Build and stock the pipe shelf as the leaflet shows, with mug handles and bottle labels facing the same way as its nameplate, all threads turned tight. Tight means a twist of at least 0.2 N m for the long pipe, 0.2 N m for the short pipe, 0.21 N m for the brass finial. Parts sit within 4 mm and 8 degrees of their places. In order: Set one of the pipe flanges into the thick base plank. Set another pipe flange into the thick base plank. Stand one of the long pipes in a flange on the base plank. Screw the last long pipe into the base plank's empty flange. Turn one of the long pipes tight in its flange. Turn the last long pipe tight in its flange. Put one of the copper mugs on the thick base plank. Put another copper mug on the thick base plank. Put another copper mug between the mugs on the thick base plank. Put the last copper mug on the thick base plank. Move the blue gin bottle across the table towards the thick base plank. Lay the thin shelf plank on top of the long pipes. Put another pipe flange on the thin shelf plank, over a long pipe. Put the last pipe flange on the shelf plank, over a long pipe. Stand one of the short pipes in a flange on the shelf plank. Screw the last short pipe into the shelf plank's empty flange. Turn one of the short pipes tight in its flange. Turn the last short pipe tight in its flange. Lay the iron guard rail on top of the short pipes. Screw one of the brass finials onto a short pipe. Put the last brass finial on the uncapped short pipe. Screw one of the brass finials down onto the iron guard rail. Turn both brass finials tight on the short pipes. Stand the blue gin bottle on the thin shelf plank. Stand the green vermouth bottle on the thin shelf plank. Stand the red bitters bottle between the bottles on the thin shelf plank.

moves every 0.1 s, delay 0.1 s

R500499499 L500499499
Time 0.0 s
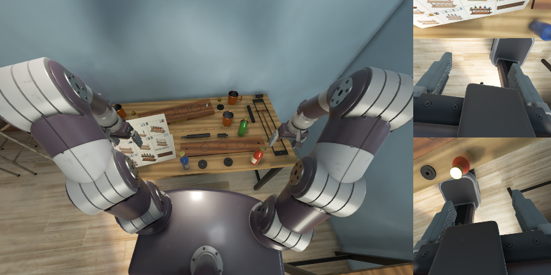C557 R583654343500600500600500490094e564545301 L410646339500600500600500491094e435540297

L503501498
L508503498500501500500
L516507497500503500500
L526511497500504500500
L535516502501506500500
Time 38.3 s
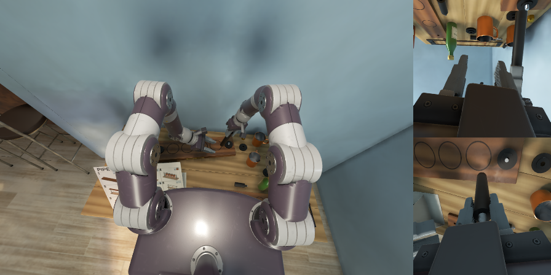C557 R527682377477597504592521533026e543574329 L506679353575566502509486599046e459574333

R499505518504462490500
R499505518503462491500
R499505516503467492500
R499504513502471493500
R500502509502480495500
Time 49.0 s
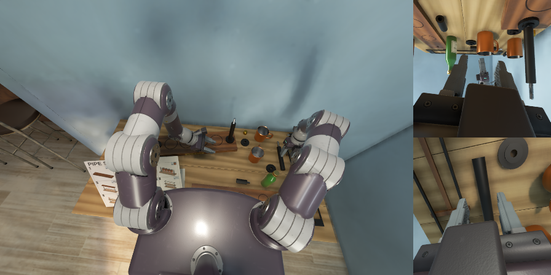C557 R613703354499599485400500509048e588595324 L506679353575566502509486599046e459574333

R499503499
R498508499
R498517498501501500500
R497525497
R498528497
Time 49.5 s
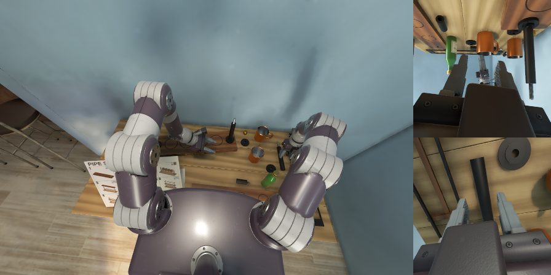C557 R613709354498599485401500510048e588598324 L506679353575566502509486599046e459575333

R498528496
R499523496
R499517496
R499511497
R498508497
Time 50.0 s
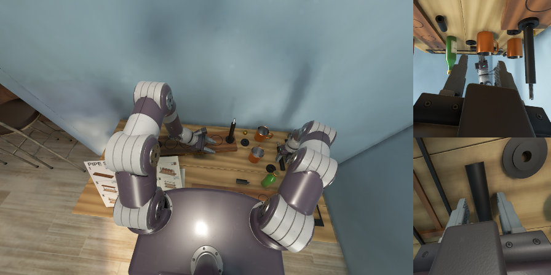C557 R612721352498599485401500510048e589609325 L506679353575566502509486599046e459575333

R499504499
R499501499
hold
hold
R499500499500500500465
hold
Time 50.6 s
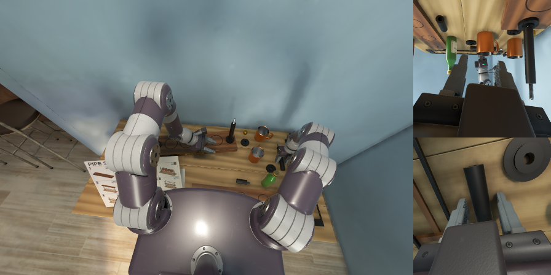C557 R612723352499599485401500510048e589611325 L506679353575566502509486599046e459575333

hold
hold
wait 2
R499495500 L501498500501500500500
R499488501 L503496502502500500500
R500477503 L506492504503499501500
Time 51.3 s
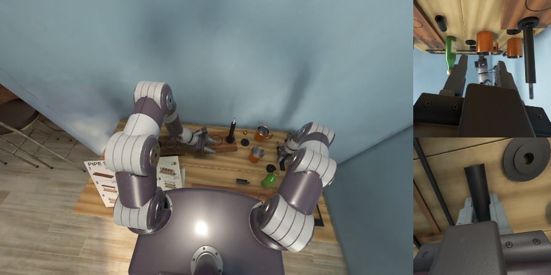C557 R612722352498599485401500510026e589611325 L506679353575566503509485598046e459574333

R500467504501499500500 L509489507504499502500
R499458503503493504500 L513485510505499503500
R498454503505486507500 L516483512506499503500
R496450503508478511500 L518481513506499504500
R493449503510473514500 L517481513506499504500
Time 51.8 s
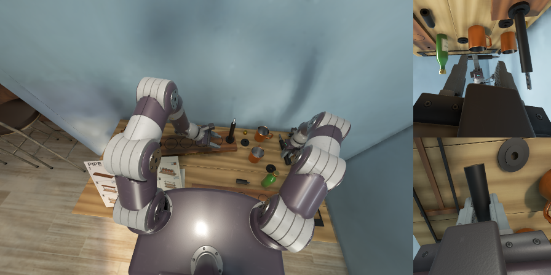C557 R612704354494599490400493496026e589596323 L513672358572569509509478597046e464569329

R483454504513470514500 L514483512506499503500
R472463506515470513500 L511487509505499502500
R459476509517470512500 L506491506503499502500
R449487511519471511500 L503494503
R445494512520472510500 L501497501501500500500
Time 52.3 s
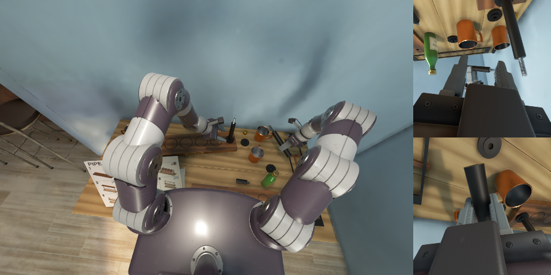C557 R598686358473596506421481442026e587579317 L519666364568572516509471595046e469563324

R443495512520472510500
R444496511519473510500
R444497510520473509500
R444500510522474508500
R445503510523476507500
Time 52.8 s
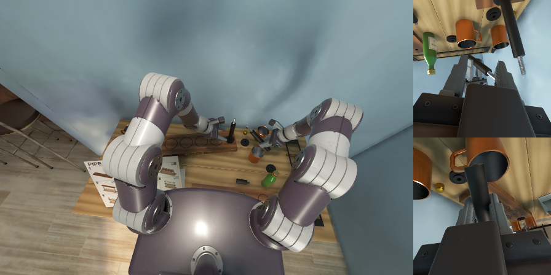C557 R569685364452585519461499408026e579578318 L520665364568571516509470595046e469563324

R451505509521480505500
R461504507518484504500
R473502504514488503500
R483501502509493502500
R492499501505497501500
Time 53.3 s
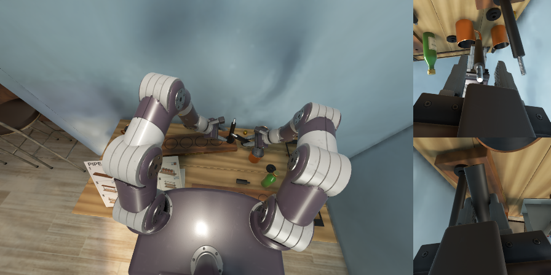C557 R549688367439574528489527404026e572584321 L520666364568571516509470595046e470563324

hold
hold
hold
L503500499500500500497
L509501498
L518502497
